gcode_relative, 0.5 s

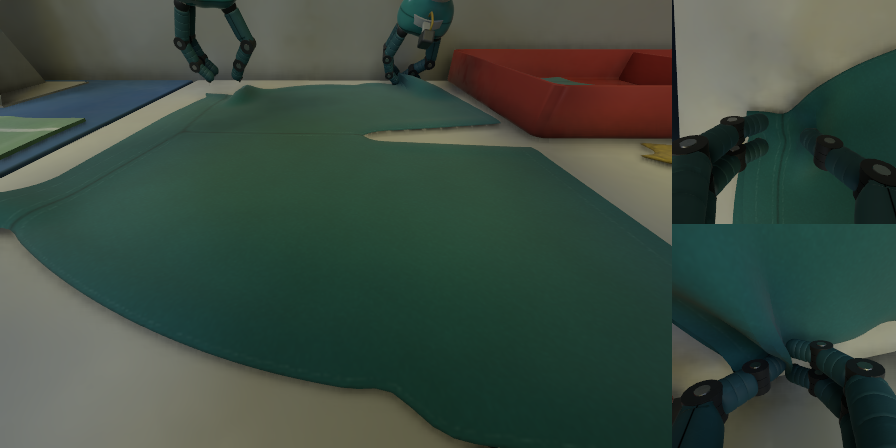R 805 -131 820, 48 15 -87, 2 98 18, 0, tips 0 -7 142, 12 9 145, -12 8 145. L 693 186 847, 25 7 -96, -4 -100 -8, 26, tips 0 22 145, 12 -21 147, -12 -20 146. Base. Head 0 38. Camera 182 0 924, 79 0 -62, 0 -100 0

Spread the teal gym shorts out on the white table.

T2 G91 G1 X4.4 Y-3.1 Z5.9 A-1.0 B0.0 C0.0 S57.8
T2 M100 (thumb) 0.0 10.1 0.2
T2 M100 (index) 0.0 -11.0 0.2
T2 M100 (middle) 0.0 -11.0 0.2
